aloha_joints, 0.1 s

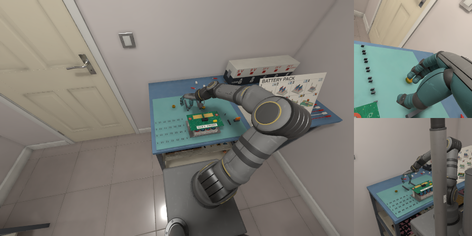R joints 70 30 62 111 26 37 -72, 488 8 123, -1 22 -98, 76 63 14, 32, tips 13 17 105, 17 61 105, 3 62 105. Torso joints 487. Base. Camera 13 145 651, 60 -11 -79, -18 -98 0
[1.219, 0.516, 1.086, 1.933, 0.456, 0.643, -1.250, 0.40, 0.013, 0.017, 0.105, 0.017, 0.061, 0.105, 0.003, 0.062, 0.105, 0.487, 0.000, 0.000, 0.000]

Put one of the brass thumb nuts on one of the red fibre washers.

[0.959, 0.582, 0.855, 1.808, 0.507, 0.655, -1.290, 0.40, 0.013, 0.017, 0.105, 0.018, 0.062, 0.105, 0.003, 0.063, 0.105, 0.487, 0.000, 0.000, 0.000]
